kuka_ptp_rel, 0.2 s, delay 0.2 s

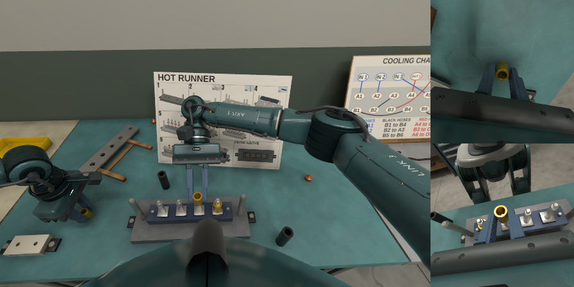R joints 76 4 -90 69 -52 106 -110, 321 31 121, -82 -1 -57, -1 100 0, 21. L joints 92 79 -118 122 -103 69 -44, 334 347 24, -1 0 -100, -100 -1 1, 26. Torso joints 438. Base. Camera 110 -3 507, 70 -2 -71, -3 -100 0

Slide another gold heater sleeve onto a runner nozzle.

R: PTP_REL {A1 -1.29, A2 -0.47, A3 -0.68, A4 -1.40, A5 -1.27, A6 -0.45, A7 -1.49}
R: GRIP(0.0)
L: GRIP(0.0)
